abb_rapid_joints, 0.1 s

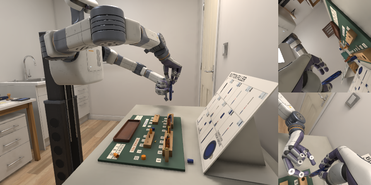R joints 95 28 -95 104 72 -54 38, 544 27 1015, 1 4 -100, 71 71 3, 3, tips 16 36 125, 24 55 125, 6 55 125, -10 43 56, -22 42 51. L joints 57 49 -81 90 -9 53 -20, 528 56 957, 54 -84 0, 84 54 0, 30, tips 15 -24 125, 24 -69 125, 6 -70 125, -10 -40 66, -22 -40 60. Torso joints 694. Base. Camera 570 -825 1121, -22 96 -18, 97 22 -3
T_ROB_R: MoveAbsJ [95.5,28.4,-94.6,103.7,72.3,-53.6,38.2], vmax, fine, tool0;
T_ROB_R: g_MoveTo 3.4;
T_ROB_R: Set_thumb [15.5,36.4,124.8];
T_ROB_R: Set_index [23.6,54.7,125.3];
T_ROB_R: Set_middle [6.3,54.9,124.8];
T_ROB_R: Set_ring [-9.8,42.9,55.7];
T_ROB_R: Set_little [-21.9,42.1,51.0];
T_ROB_L: MoveAbsJ [57.3,48.9,-81.5,89.9,-9.1,53.3,-20.1], vmax, fine, tool0;
T_ROB_L: g_MoveTo 30.1;
T_ROB_L: Set_thumb [15.0,-24.4,124.5];
T_ROB_L: Set_index [23.8,-69.3,125.3];
T_ROB_L: Set_middle [5.9,-69.6,125.3];
T_ROB_L: Set_ring [-10.0,-40.1,66.4];
T_ROB_L: Set_little [-21.6,-39.5,59.6];
Set_torso [693.9];
Set_base [0.0,0.0,0.0];

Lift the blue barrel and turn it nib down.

T_ROB_R: g_MoveTo 0.0;
T_ROB_R: Set_thumb [16.3,44.9,122.3];
T_ROB_R: Set_index [22.7,50.5,123.6];
T_ROB_R: Set_middle [6.1,50.8,122.8];
T_ROB_R: Set_ring [-10.3,42.6,55.9];
T_ROB_R: Set_little [-21.4,41.8,51.4];
T_ROB_L: MoveAbsJ [58.0,47.2,-81.8,88.9,-9.4,52.6,-18.9], vmax, fine, tool0;
T_ROB_L: Set_thumb [15.2,-24.4,124.5];
T_ROB_L: Set_index [23.8,-68.9,125.4];
T_ROB_L: Set_middle [5.8,-69.1,125.3];
T_ROB_L: Set_ring [-9.9,-40.1,66.7];
T_ROB_L: Set_little [-21.1,-38.7,59.7];
Set_base [0.0,-0.2,0.0];
